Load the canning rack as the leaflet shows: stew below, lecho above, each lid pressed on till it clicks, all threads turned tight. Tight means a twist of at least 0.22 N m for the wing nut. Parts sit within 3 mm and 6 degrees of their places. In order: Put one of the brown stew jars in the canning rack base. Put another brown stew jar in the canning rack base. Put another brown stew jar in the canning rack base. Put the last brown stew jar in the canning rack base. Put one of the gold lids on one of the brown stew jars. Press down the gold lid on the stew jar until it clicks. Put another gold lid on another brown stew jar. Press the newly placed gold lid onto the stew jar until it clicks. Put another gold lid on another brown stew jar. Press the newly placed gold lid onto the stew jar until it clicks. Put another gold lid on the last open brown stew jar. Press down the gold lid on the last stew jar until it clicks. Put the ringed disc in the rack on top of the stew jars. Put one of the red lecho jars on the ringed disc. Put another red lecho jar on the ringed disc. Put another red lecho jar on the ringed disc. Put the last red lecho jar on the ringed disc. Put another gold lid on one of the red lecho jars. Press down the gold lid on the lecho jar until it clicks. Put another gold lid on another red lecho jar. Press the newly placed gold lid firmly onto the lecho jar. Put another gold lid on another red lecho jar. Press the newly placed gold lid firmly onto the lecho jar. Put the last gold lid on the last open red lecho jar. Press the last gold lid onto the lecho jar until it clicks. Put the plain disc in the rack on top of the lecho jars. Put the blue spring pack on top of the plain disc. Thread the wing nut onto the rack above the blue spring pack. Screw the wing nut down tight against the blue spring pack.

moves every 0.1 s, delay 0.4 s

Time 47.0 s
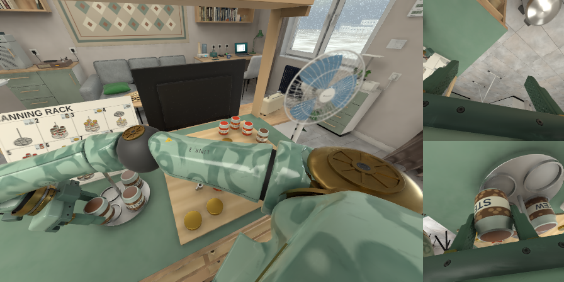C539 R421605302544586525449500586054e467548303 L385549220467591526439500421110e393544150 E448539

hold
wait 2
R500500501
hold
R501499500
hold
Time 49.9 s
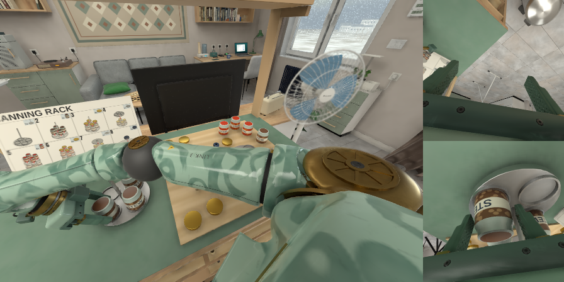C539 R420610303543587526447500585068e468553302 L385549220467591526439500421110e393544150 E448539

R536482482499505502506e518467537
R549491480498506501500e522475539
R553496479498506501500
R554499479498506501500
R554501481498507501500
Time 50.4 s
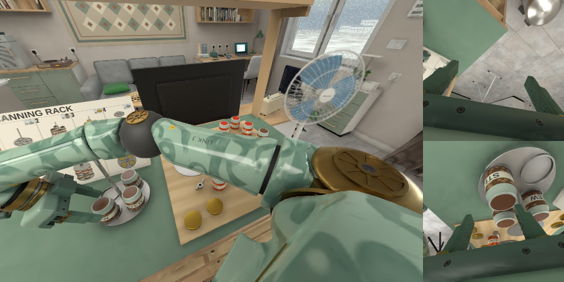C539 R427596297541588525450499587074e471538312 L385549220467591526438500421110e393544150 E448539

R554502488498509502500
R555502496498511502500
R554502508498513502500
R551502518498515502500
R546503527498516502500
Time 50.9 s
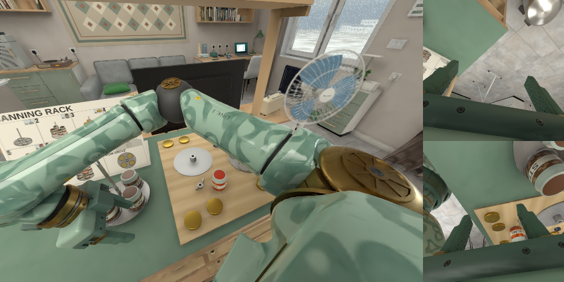C539 R455596288540590518461499592074e484533329 L385549220467591526438500421110e393544150 E448539

R541503535499517502500
R537502541500517502500
R533502543500517502500
R529502546500517502500
R525502548500517501500
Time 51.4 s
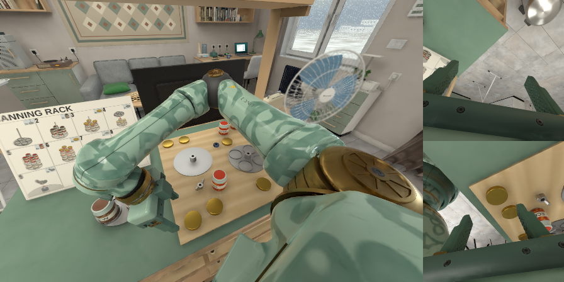C539 R481597299537593505487500599074e511533347 L385549220467591526438500421110e393544150 E448539

R523502550501517501500
R523502551501517502500
R523501550501516502500
R524501550502516501500
R525502550502517501500
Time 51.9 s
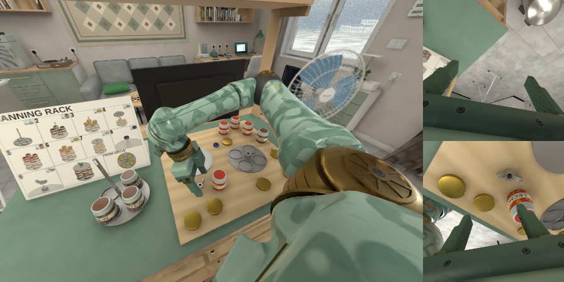C539 R496598326533594492522501598074e544536353 L385549220467591526438500421110e393544150 E448539

R527502549502517502500
R529501547502516502500
R530500547502517502500
R532500546502517501500
R535500544503517501500
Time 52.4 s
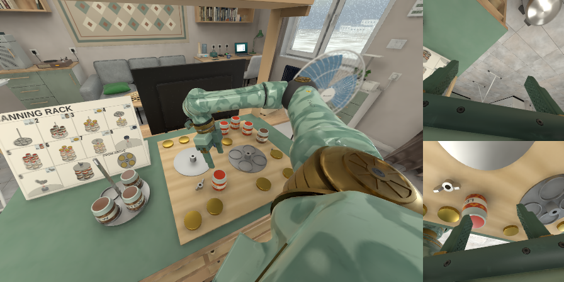C539 R508599350527595485547501588074e565540349 L385549220467591526438500421110e393544150 E448539

R538499541503517502500
R541498538503517502500
R544498535503516501500
R547498532503516501500
R549498530503516501500
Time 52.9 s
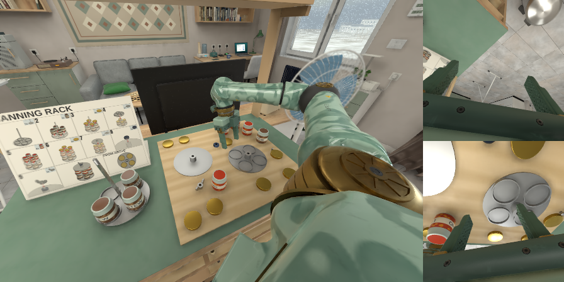C539 R524599373517597480572501569074e576541345 L385549220467591526438500421110e393544150 E448539

R548499529504515500500
R548501529504515500500
R546503527503514501500
R539505521503511500500
R528504515502507500500
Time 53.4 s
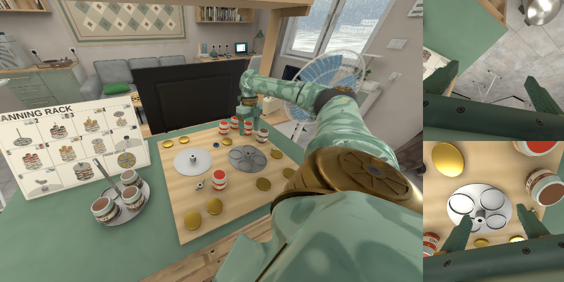C539 R548598390509598481589501545074e583542340 L385549220467591526438500421110e393544150 E448539

R515502508502504499500
R506501503
hold
hold
R500507499
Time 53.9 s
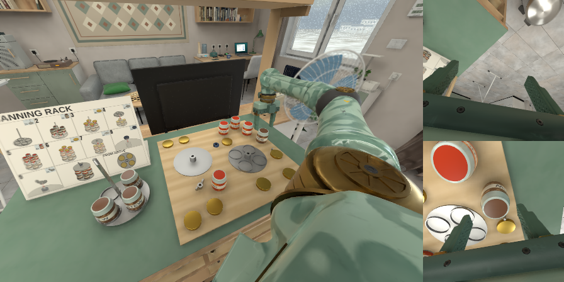C539 R565600400504598483596501529074e584542340 L385549220467591526438500421110e393544150 E448539

R499515498
R499521497
R500524497
R500521498
R500516498
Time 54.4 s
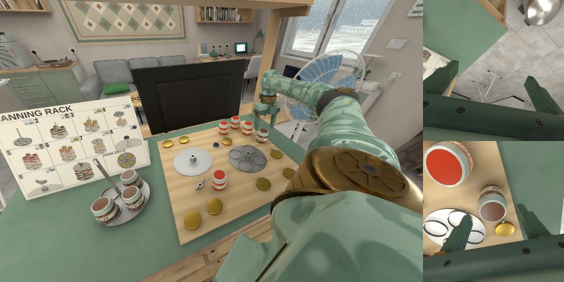C539 R565603400505599484596500529074e584543340 L385549220467591526439500421110e393544150 E448539

R501509499
hold
hold
R500499500500500500467
hold
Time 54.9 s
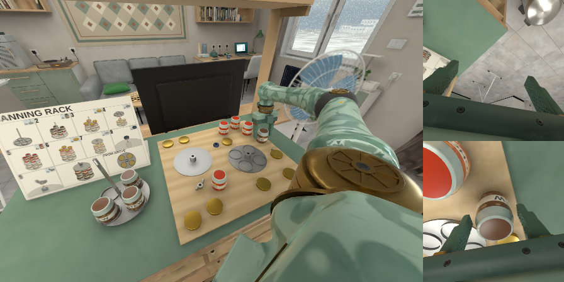C539 R565613399505598484596500529074e583544340 L385549220467591526439500421110e393544150 E448539

hold
hold
hold
hold
R500492499
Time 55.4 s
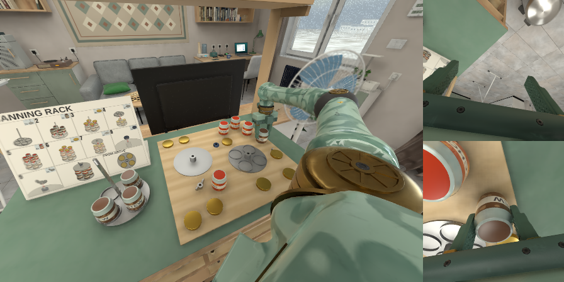C539 R565613399505598484596500529054e583544340 L385549220467591526439500421110e393544150 E448539

R498484498500499500500
R487480494500497501500
R473480488500494500500
R461483483499491500500
R454487481499489500500
R451490479499489500500
R449491478500489501500
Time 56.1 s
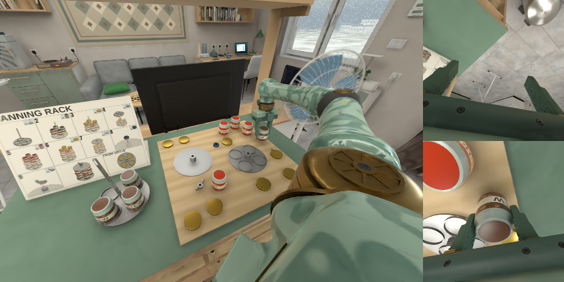C539 R561607397505599484595500532054e585543339 L385549220467591526439500421110e393544150 E448539

R449491479500489501500
R449492480499489500500
R450492481499490500500
R449492481499491501500e474496513
R449492481500491501500e470495513
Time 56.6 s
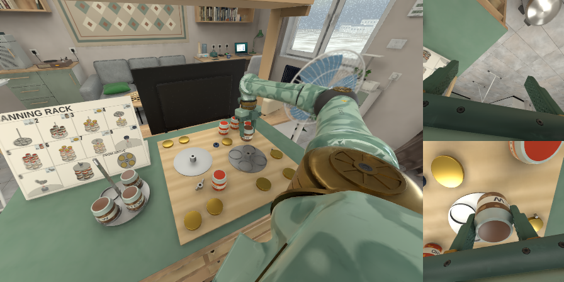C539 R537601387509599486587500550054e580542342 L385549220467591526439500421110e393544150 E448539

R449491481500491500500e466495513
R449493481500491500500e463496512
R449492482500492500500
R450492482500492501500
R449492482500492501500
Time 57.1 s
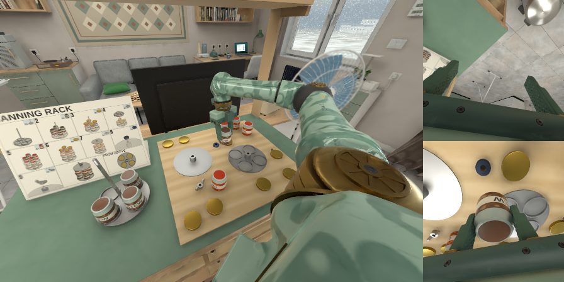C539 R509597377511598487576500564054e565541349 L384549220467591526439500421110e393544150 E448539

R450492482500492501500
R450492482500492500500
R450492481500492500500
R450493480500491501500
R451493479500491501500e453494491
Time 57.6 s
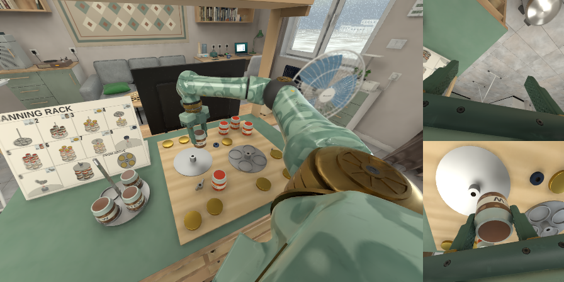C539 R482594367513598488566500575054e542539353 L385549220467591526439500421110e393544150 E448539

R451494478500492501500
R452494477501492501500
R452494475501492501500
R453495473501491500500
R455496471500491500500
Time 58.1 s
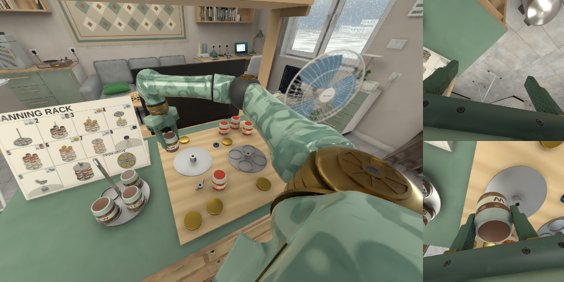C539 R453590355515598490552500586054e516536349 L385549220467591525439500421110e393544150 E448539

R457498468500492501500
R459500466500492501500
R461505464500491501500
R465512464501492501500
R474524468501493501500
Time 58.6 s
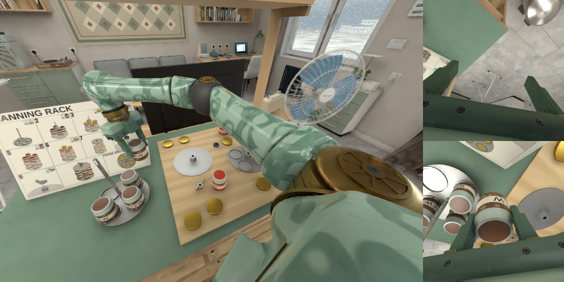C539 R430588342517598493539500592054e491537335 L385549220467591525439500421110e393544150 E448539

R484534474500494500500e485516477
R493532483500496500500
R497523490
R500512495
hold
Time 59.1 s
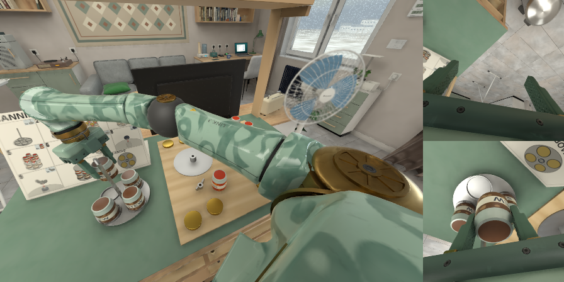C539 R412596323517598495525500597054e475543318 L385549220467591526439500421110e393544150 E448539

hold
hold
hold
R500503501
R499507502
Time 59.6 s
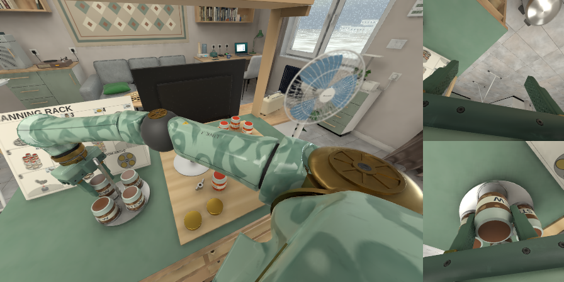C539 R411605319517598496523500597054e474546316 L385549220467591526439500421110e393544150 E448539

R499510501
R500510500
R500509500
R501508500500500500514
R501505500
R500501500
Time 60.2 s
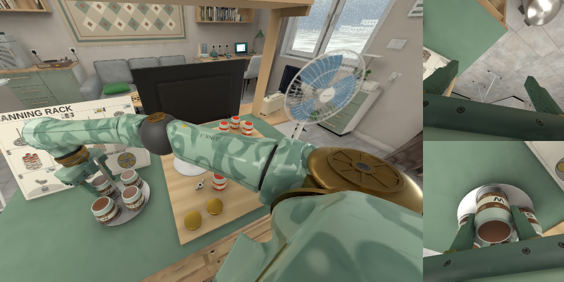C539 R411609320517598496523500597054e473548315 L385549220467591526439500421110e393544150 E448539

hold
hold
hold
R500490500
R499478500
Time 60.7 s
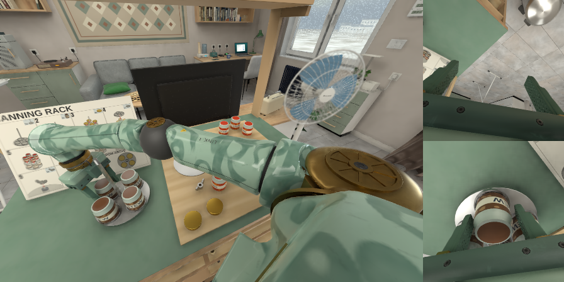C539 R410611320517598496523500597068e473550314 L385549220467591526439500421110e393544150 E448539

R499464500
R501454499500500500504
R510451496e512471518
R523455491500499500500e523470532
R537467487e534476540
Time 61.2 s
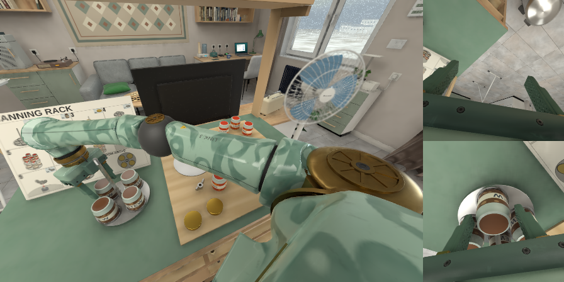C539 R410603320517598496523500597068e473546314 L385549220467591526439500421110e393544150 E448539

R546479484e538481539
R551491483e539487535
R553499484499500499500e538492530
R553505485
R554509486
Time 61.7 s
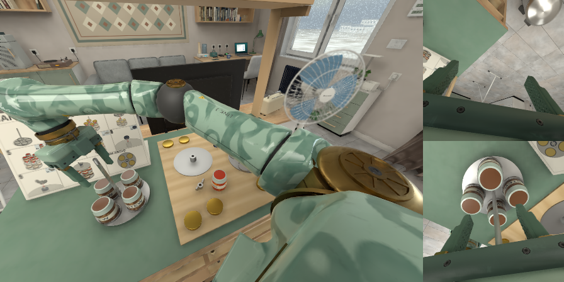C539 R424583315516599497522499598072e486532331 L385549220467591526438500421110e393544150 E448539

R553513487
R551516487499501499500
R551519487
R550521487
R548522487499501498500
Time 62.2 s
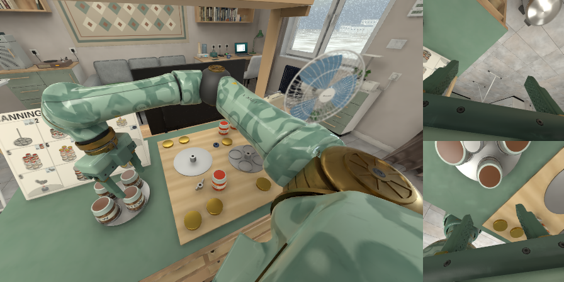C539 R451586308516599497522499598072e506531345 L385549220467591526438500421110e393544150 E448539

R546522487
R537518489499500499500
R526511492
R513505496
hold
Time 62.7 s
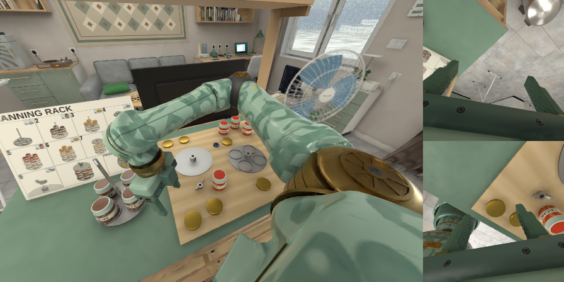C539 R477597301516599496524500597072e522537351 L385549220467591526438500421110e393544150 E448539

R501500499
hold
R501501500
R502507500
R503515499
R504523498
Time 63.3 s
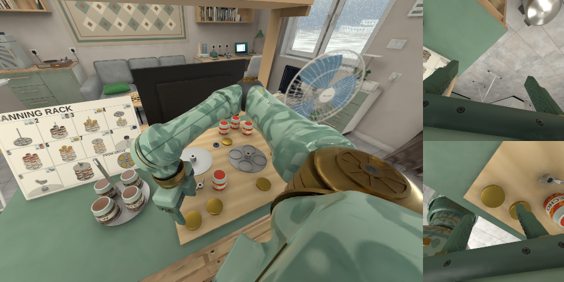C539 R484600299517598496523500597072e526539352 L385549220467591526439500421110e393544150 E448539

R505528498
R504527499
R504525499
R503520499
R502516499
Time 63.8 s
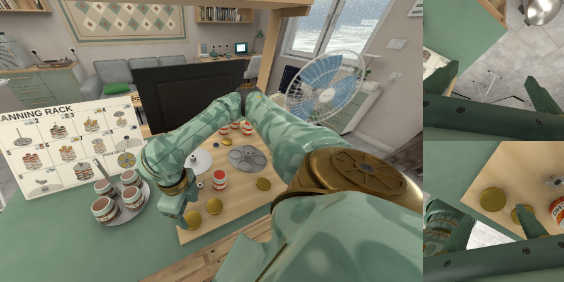C539 R485609299517598496523500597072e527546352 L385549220467591526439500421110e393544150 E448539

R501509500
hold
hold
R500499500500499500470
hold
